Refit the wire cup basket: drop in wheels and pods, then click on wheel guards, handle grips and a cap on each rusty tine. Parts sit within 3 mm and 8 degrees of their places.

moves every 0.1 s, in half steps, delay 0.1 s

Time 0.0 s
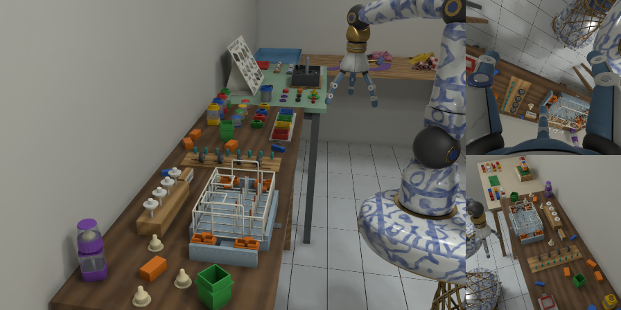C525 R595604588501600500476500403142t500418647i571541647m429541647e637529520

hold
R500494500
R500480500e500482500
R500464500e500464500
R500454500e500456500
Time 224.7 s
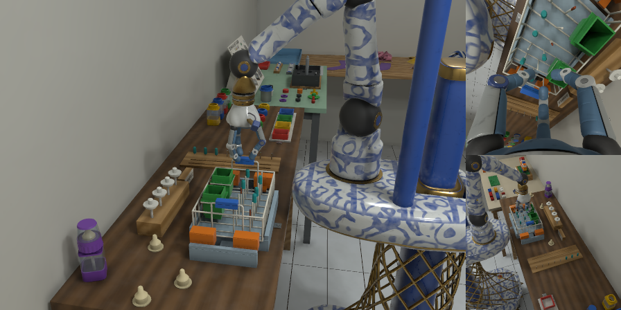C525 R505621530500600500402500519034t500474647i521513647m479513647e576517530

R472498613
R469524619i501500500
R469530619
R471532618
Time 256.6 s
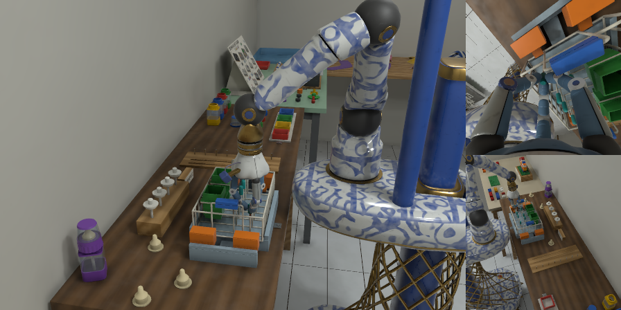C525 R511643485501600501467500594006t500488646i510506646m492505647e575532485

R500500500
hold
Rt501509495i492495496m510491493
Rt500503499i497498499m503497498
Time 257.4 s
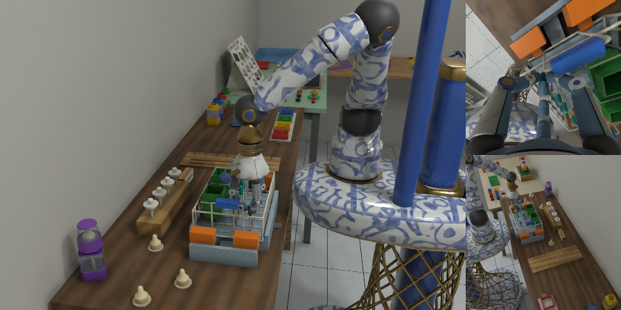C525 R511643485501600500467500594010t500486646i512507647m490507647e575532485

Rt500495500i505503500m494503500
Rm493503500
hold
hold
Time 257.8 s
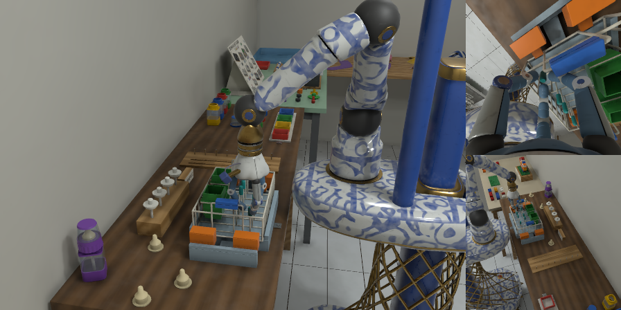C525 R511643485501600500467500594020t500482646i516509646m485509646e575532485

Rt500499500
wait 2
R501488502498500501500t500504500i496497500m504497500
R502476503499500503500
R502482503499500503500t500504500i496497500
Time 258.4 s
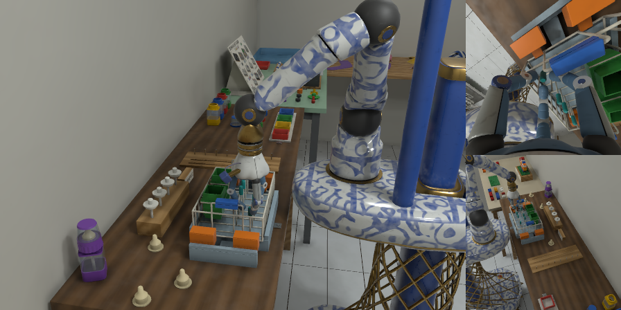C525 R511642485501600500467500594021t500481646i516509647m484510646e576531486

R500494500t500504500i495497500m504498500
Rt500504500i495498500m504498500
Rt500504500i495497500m504498500
Rt500504500i495497500m504497500
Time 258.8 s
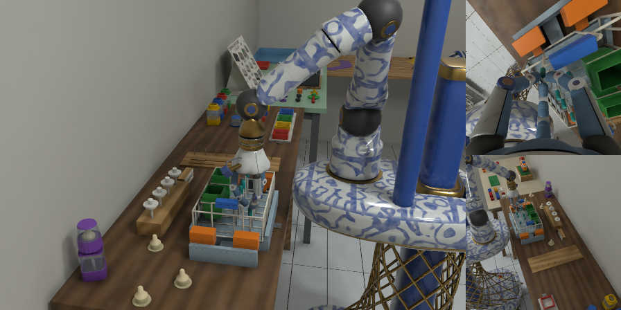C525 R511640485500600500467500594009t500487646i510506647m489507647e577530488

Rt500504500i495497500m504497500
Rt500504500m504497500
R500502500t500505500i497498499m505498500
R500510500t500504498i492496496m507497497
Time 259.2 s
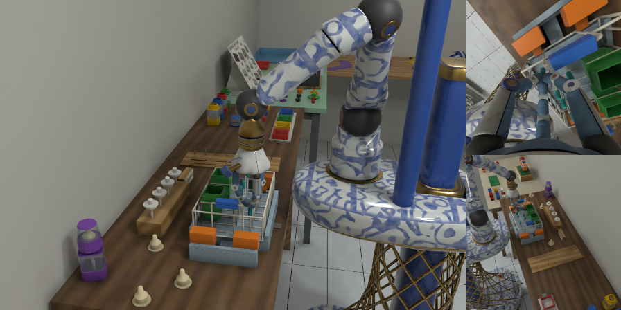C525 R511640485500600500467500594000t500491647i506504648m492504648e577530487

R501518502t500504498
R501522502t500512493i484491489m516491489
R501526502t500514493i480489487m518490488
R501524502t500509496i486492492m512493493
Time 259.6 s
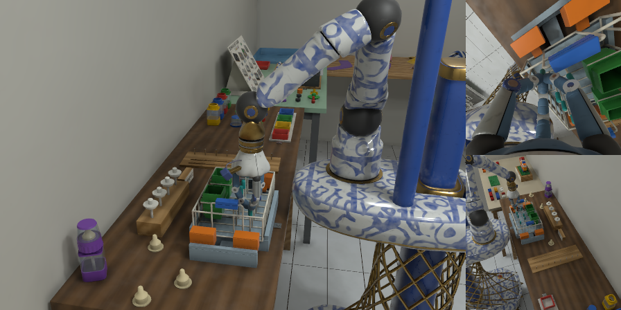C525 R511641485499600499467501594000t500493646i506504647m494503647e576530487

R501524502t500506498i490493495m508495495
hold
hold
R500504500t500501500i494495497m505497497
R500482500500500500500t500483503i511506501m488507501
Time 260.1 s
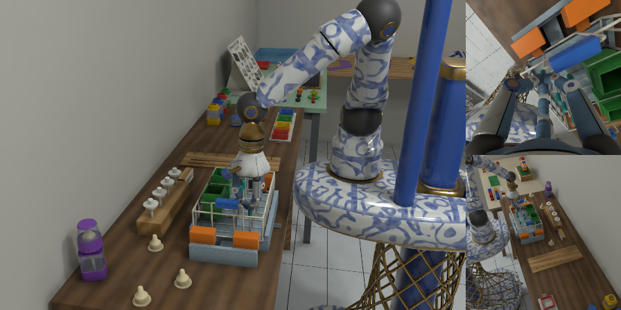C525 R511642485499600499467501594000t500493646i506504647m493504647e576530487

R502450499t500465502i531517501m470517501e525482523
R506418503t500463500i536521499m465521500e537472537
R516402507t500474498i528516498e545464562
R528396512
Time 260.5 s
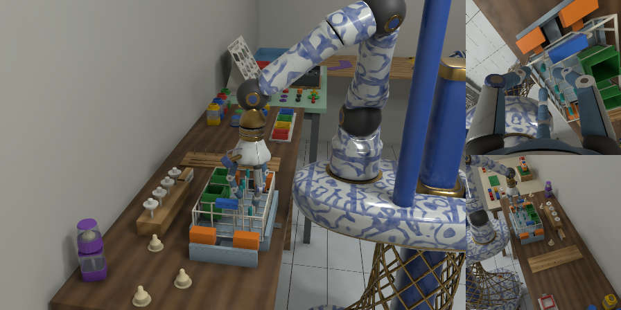C525 R511629486499600499467501594065t500458648i534520648m465520648e584524496

R536408519
R539424519
R533442513502500496500e543492526
R524460509e528496516
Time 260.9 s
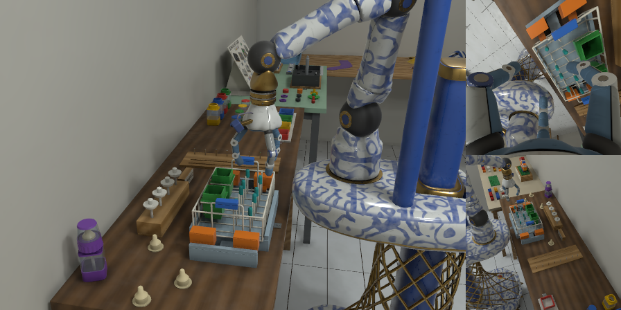C525 R518612489499600498467501595084t500450647i543525646m457525647e592520508

R511480507e513498511
Re503500505
hold
R502500499
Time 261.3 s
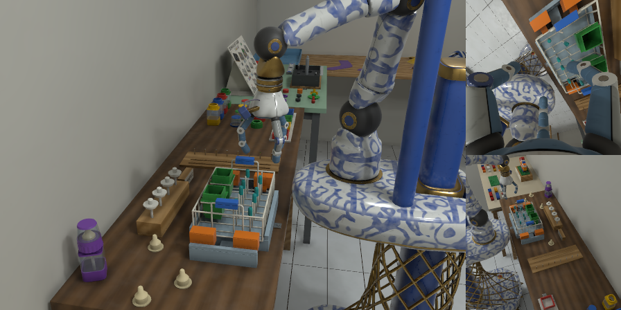C525 R521606490500600499467501595084t500450647i544525646m457525647e596520510

hold
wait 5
R498502501
hold
hold
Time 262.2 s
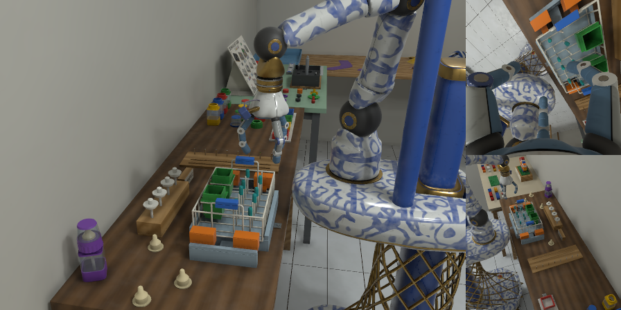C525 R521607490500600499467501595084t500450647i544525646m457525647e596520510

hold
hold
hold
hold
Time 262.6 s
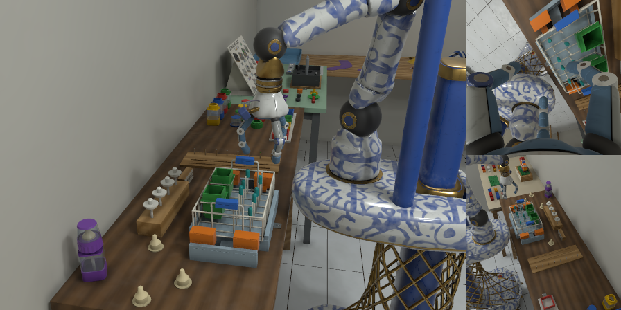C525 R521607490500600499467501595084t500450647i544525646m457525647e596520510

hold
hold
hold
hold
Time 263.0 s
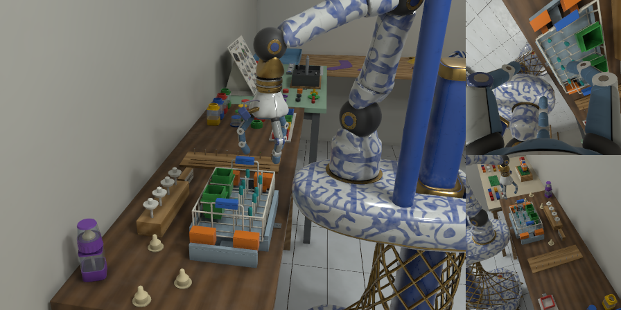C525 R521607490500600499467501595084t500450647i544525646m457525647e596520510

done
